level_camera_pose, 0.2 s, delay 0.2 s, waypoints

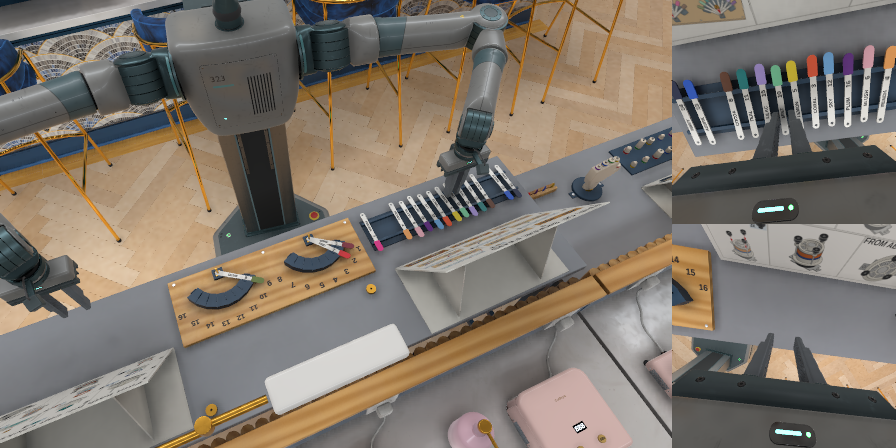R -582 954 380, 0 100 0, -92 0 -40, 38. L 340 1038 772, 0 100 0, -92 0 -40, 17. Base. Camera 1067, 1 85 53, 100 -1 0
R355738345500600500408500460038 L585760443500600500408500460017 B500500500

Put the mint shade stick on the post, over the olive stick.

R354738345500600500408500460038 L585761443
